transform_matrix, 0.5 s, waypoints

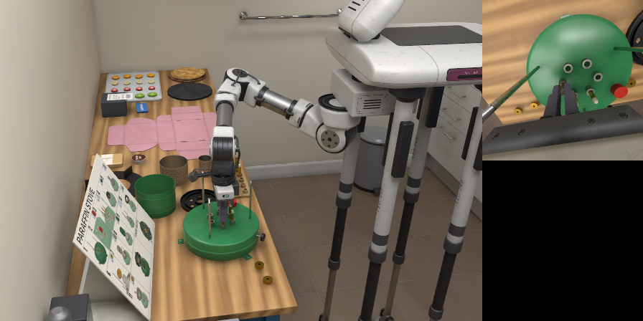R 620 143 885, 0 0 -100, 0 -100 0, 9. Base. Camera 802 1393 1768, -16 -86 -48, -98 18 1
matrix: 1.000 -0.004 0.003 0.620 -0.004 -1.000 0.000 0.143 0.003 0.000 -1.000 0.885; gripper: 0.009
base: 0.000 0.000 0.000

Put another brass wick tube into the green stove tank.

matrix: 1.000 -0.005 0.002 0.621 -0.005 -1.000 0.000 0.143 0.002 0.000 -1.000 0.896; gripper: 0.022
